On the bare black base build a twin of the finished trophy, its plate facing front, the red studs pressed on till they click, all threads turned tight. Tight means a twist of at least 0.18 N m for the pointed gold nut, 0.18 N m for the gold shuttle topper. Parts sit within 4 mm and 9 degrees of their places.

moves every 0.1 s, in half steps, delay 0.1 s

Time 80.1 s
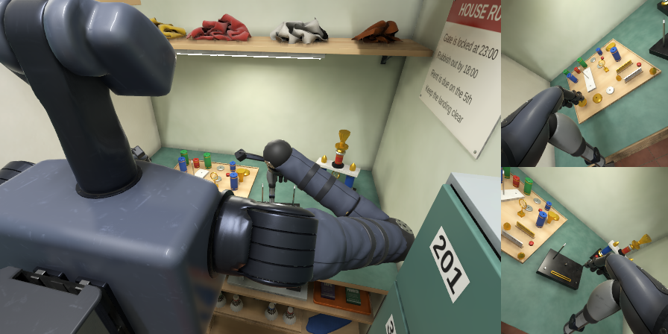C533 R518629414500600500522500598096t515488623i521606624m504606625r487607622l472604602e574610346 L408626423500600500478500402096t515512623i521394624m504394625r487393622l472396602e365640368

hold
R496500500505500498500
R489502500514500498500
R483504499524502495500
R477504498532502492500
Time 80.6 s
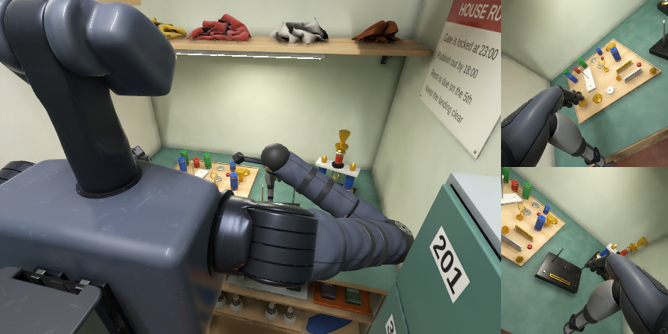C533 R516629414502599510522490597096t515488623i521606624m504606625r487607622l472604602e574611345 L408626423500600500478500402096t515512623i521394624m504394625r487393622l472396602e365640368

R470504498535500489500
R470506500537500490500
R478504501527500494500
R489502500512500499500
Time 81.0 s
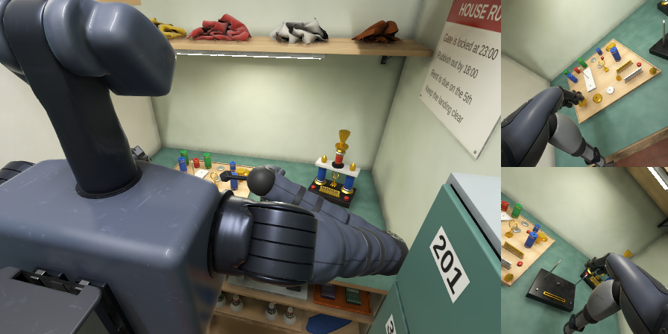C533 R510630415508594534521465591096t515488623i521606624m504606625r487607622l472604602e571617342 L408626423500600500478500402096t515512623i521394624m504394625r487393622l472396602e365640368

R498500499
hold
hold
Re491514496
Re474542484
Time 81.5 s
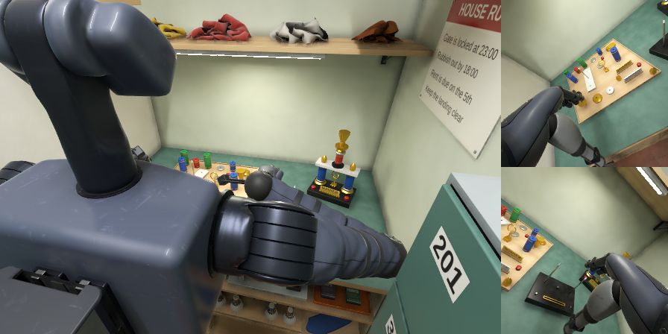C533 R510630415508593535521464591096t515488623i521606624m504606625r487607622l472604602e570619342 L408626423500600500478500402096t515512623i521394624m504394625r487393622l472396602e365640368

Re457562474
Re447568472
R500500500e441568471
Re432566472
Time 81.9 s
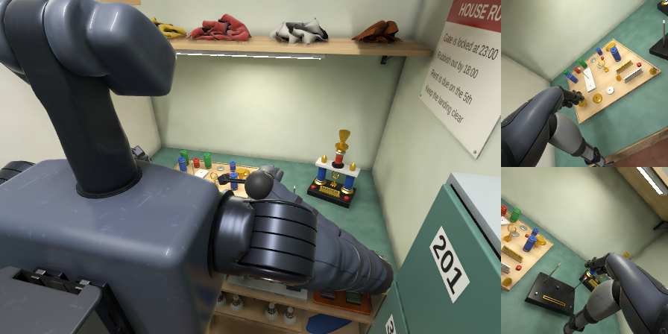C533 R510630415508594535521465591096t515488623i521606624m504606625r487607622l472604602e560633336 L408626423500600500478500402096t515512623i521394624m504394625r487393622l472396602e365640368

Re425562471
Re418558472
Re413552474
Re406546476
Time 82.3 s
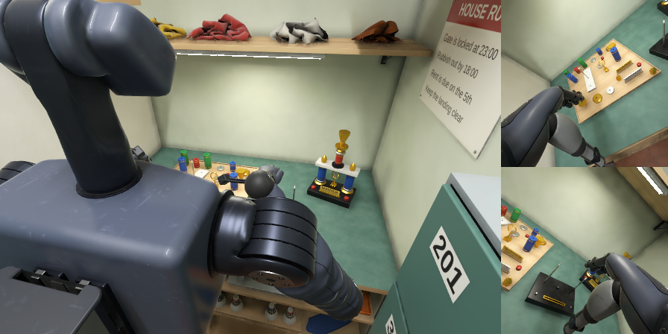C533 R510630415508594534521465591096t515488623i521606624m504606625r487607622l472604602e542645330 L408626423500600500478500402096t515512623i521394624m504394625r487393622l472396602e365640368

Re401540478
Re416528482
hold
hold
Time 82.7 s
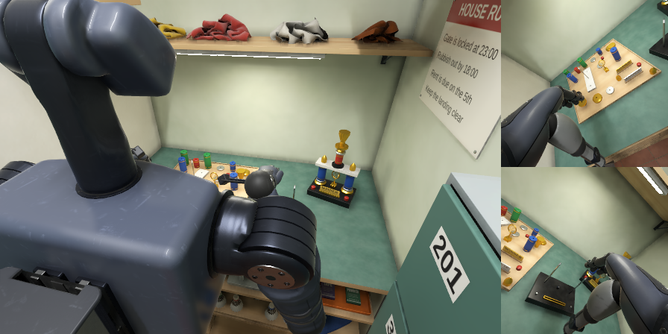C533 R510630415508594534521465591096t515488623i521606624m504606625r487607622l472604602e526651326 L408626423500600500478500402096t515512623i521394624m504394625r487393622l472396602e365640368

hold
R488502501518502495500e509502469
R474504499532502492500e508506438
R467506496537500490500e500508426
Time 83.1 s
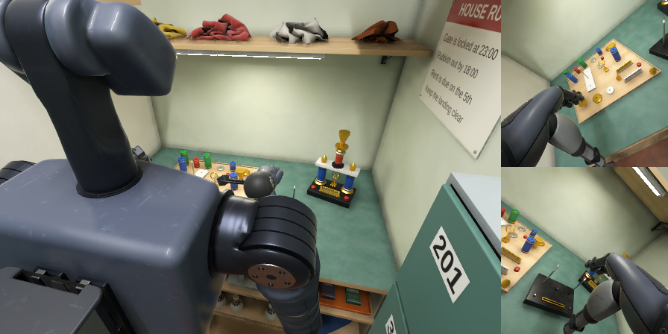C533 R508630416511590542521457588096t515488623i521606624m504606625r487607622l472604602e527652320 L408626423500600500478500402096t515512623i521394624m504394625r487393622l472396602e365640368

R468506499539500491500e493506427
R471508500539500491500e487502431
R473508501536500492500e481500435
R471510502536502492500e477498444
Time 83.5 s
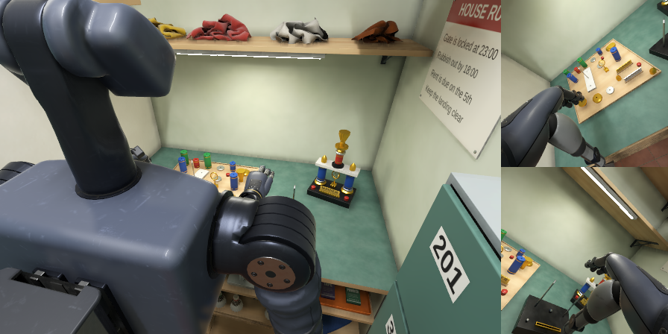C533 R502631416517574565518433572096t515488623i521606624m504606625r487607622l472604602e525653305 L408626423500600500478500402096t515512623i521394624m504394625r487393622l472396602e365640368

R471510500535502491500e486496459
R478508501529500493500e491498472
R484506502521498496500
hold
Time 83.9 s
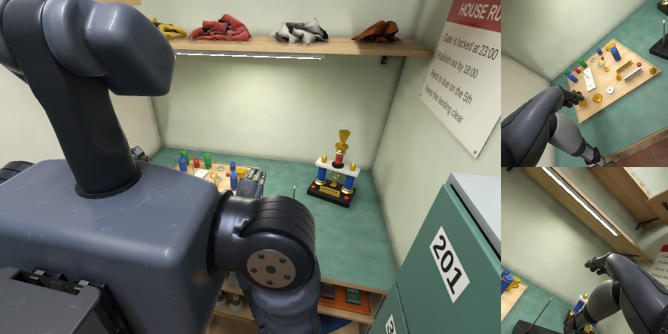C533 R497632417521556580514417554096t515488623i521606624m504606625r487607622l472604602e522652298 L408626423500600500478500402096t515512623i521394624m504394625r487393622l472396602e365640368

R497502501503500499500
hold
hold
B501500500
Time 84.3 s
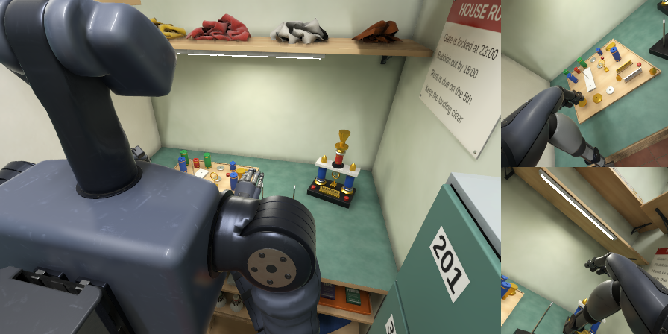C533 R496632417521553582513415552096t515488623i521606624m504606625r487607622l472604602e521652298 L408626423500600500478500402096t515512623i521394624m504394625r487393622l472396602e365640368

B510500500
B525500500
B539500500
B545500500
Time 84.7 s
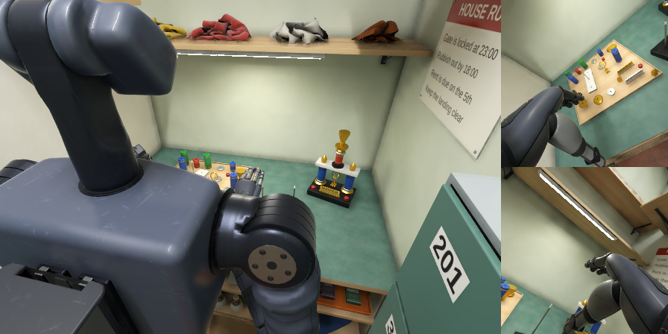C533 R497631423521553582513415551096t515488623i521606624m504606625r487607622l472604602e523652307 L409625428500600501478501402096t515512623i521394624m504394625r487393622l472396602e367640377

B544500500
B535500500
B518500500
B504500497
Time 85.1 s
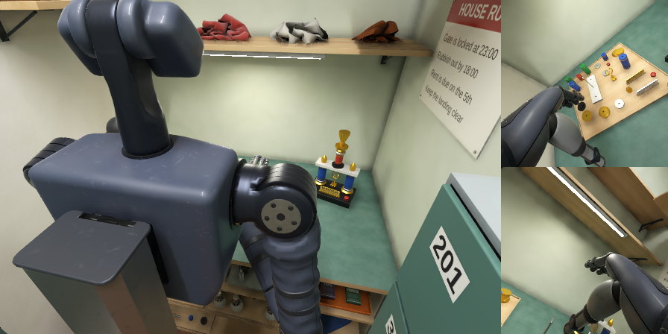C533 R501632442521554582513416552096t515488623i521606624m504606625r487607622l472604602e527652322 L414627448500600499478499402096t515512623i521394624m504394625r487393622l472396602e370640391

B499500490
R499496493 B500500480
R503502503 B500500470
L505502509 B500500461
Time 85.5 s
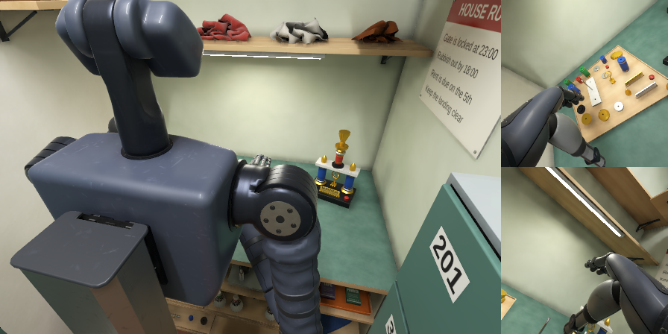C533 R505631438524553581515415551096t515488623i521606624m504606625r487607622l472604602e526652318 L418626447500600500475500403096t515512623i521394624m504394625r487393622l472396602e373640396

R504500502 L504500502 B500500453
B500500446
R501498494 B500500439
B500500433
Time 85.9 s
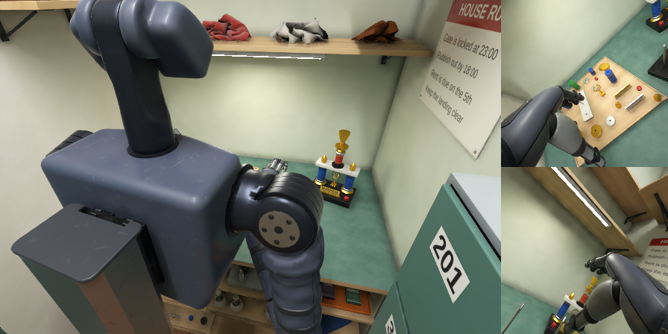C533 R521631430536553577523415548096t515488623i521606624m504606625r487607622l472604602e523652306 L436626452500600500461500408096t515512623i521394624m504394625r487393622l472396602e385640408

B500500428
L504500502 B500500424
B500500421
B500500419
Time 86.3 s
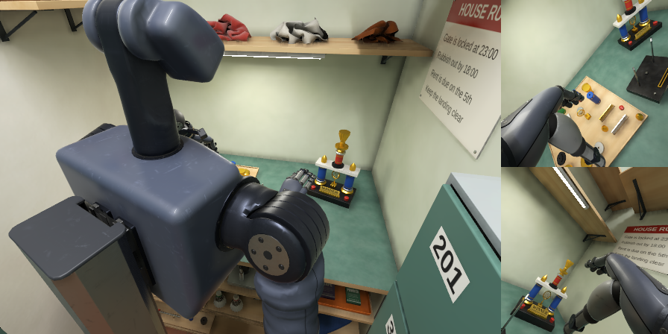C533 R541632413552554567533416542096t515488623i521606624m504606625r487607622l472604602e516652292 L464626454500600500441500419096t515512623i521394624m504394625r487393622l472396602e405640422

R501500498 B500500419
B500500419
R500500500500502500500 B500500420
B500500422
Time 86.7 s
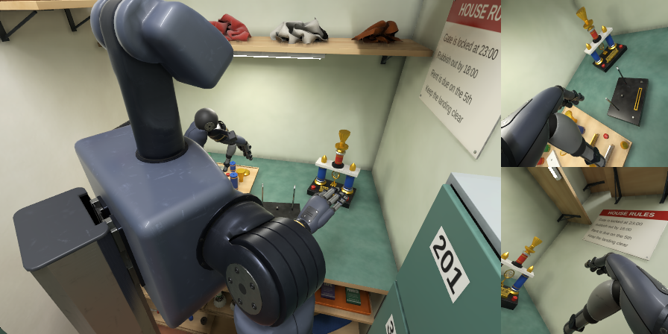C533 R559632389567553552542415533096t515488623i521606624m504606625r487607622l472604602e504652278 L493626448500600500423500436096t515512623i521394624m504394625r487393622l472396602e428640432

B500500426
L498500499 B500500432
B500500438
B500500444
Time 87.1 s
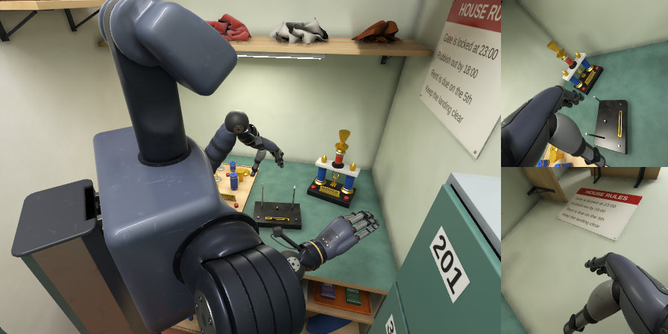C533 R569632365576554536548416523096t515488623i521606624m504606625r487607622l472604602e492652269 L517626437500600500411500454096t515512623i521394624m504394625r487393622l472396602e450640435

R499498502 B500500451
B500500459
R499500502 L499500502 B500500468
B500500477
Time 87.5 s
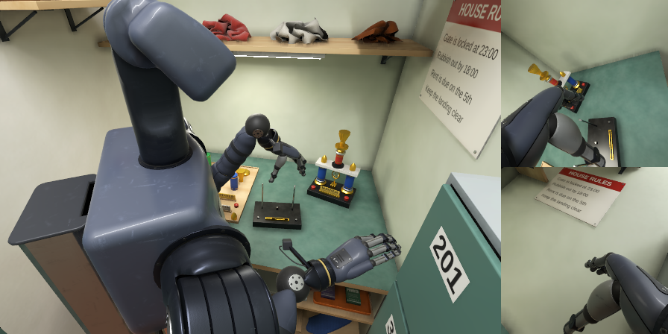C533 R573632349581553525551415516096t515488623i521606624m504606625r487607622l472604602e484652265 L532626427500600500406500467096t515512623i521394624m504394625r487393622l472396602e463640435

R499500502500498500500 L497500501 B500500487
L497500501
hold
R499500502
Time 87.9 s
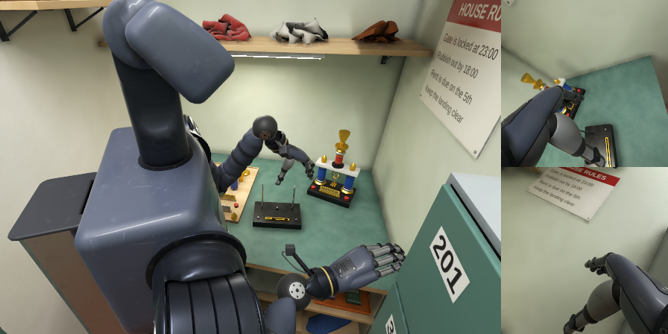C533 R574632346581553523552415514096t515488623i521606624m504606625r487607622l472604602e483652264 L535626425500600500405500470096t515512623i521394624m504394625r487393622l472396602e465640435

hold
R500500500
hold
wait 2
Li499500500m500510500r500504501
